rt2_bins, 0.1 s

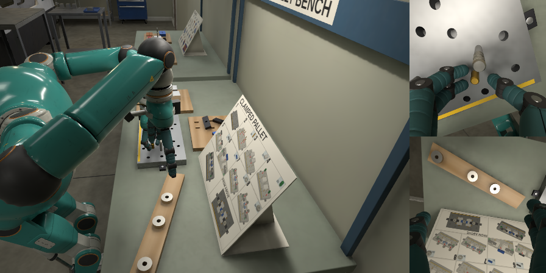R 361 -409 260, 0 0 -100, 0 100 0, 126, tips 0 -75 146, 12 74 147, -12 74 147. L 401 -78 49, 0 0 -100, -69 -73 0, 25, tips 0 22 145, 12 -20 147, -12 -20 147. Base. Camera 235 -921 663, 35 75 -56, 92 -40 3

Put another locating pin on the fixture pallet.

0 128 128 128 128 128 128 0 128 128 128 128 128 128 128 128 128 128 128 128 128 128 128 194 128 128 128 128 127 128 128 128 128 128 128 128
